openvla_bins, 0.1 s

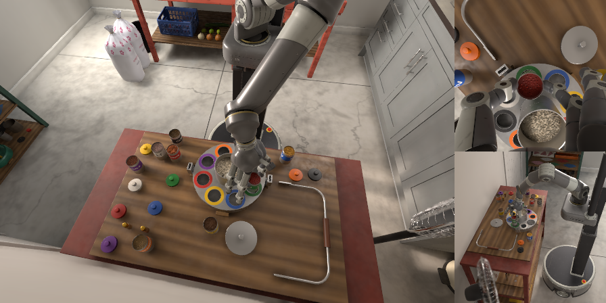R 96 97 743, 21 68 70, -77 56 -31, 42, tips 0 -34 175, 30 98 175, 0 31 177, -30 96 176. Base. Camera 834, -2 -50 -87

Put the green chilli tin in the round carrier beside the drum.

128 128 128 128 128 128 45 128 128 128 128 128 128 128 128 128 128 128 128 128 128 128
